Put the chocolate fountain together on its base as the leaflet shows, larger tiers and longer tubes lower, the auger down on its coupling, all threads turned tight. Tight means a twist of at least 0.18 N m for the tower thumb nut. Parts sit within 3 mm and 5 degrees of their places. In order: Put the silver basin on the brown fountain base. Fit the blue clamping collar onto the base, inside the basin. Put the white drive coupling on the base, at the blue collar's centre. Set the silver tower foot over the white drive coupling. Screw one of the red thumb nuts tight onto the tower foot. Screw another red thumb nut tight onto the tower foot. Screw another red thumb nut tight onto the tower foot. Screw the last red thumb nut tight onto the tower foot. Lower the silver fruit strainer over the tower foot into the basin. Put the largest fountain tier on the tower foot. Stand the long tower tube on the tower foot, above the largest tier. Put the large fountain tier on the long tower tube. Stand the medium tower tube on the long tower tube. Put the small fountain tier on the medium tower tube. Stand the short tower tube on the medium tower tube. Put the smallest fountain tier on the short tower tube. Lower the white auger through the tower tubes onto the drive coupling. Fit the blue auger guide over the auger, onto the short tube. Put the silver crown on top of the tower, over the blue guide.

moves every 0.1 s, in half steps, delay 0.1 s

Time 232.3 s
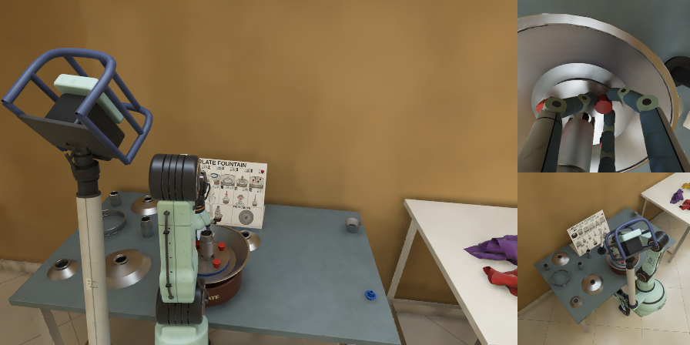C528 R453694474500600500563500578026t500479646i521503646m489517646e459585401

Rt500498500i500507501m491497501
Ri499505501
Rm498497501
Ri499501500
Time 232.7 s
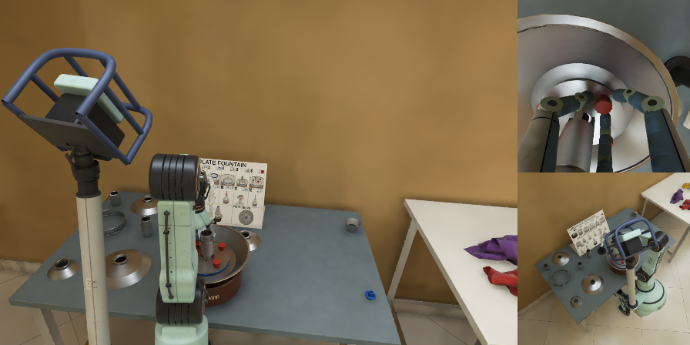C528 R453694474500600500563500578035t500475646i523511647m479514646e459585401

hold
hold
R500488500
R500474500
R499452501
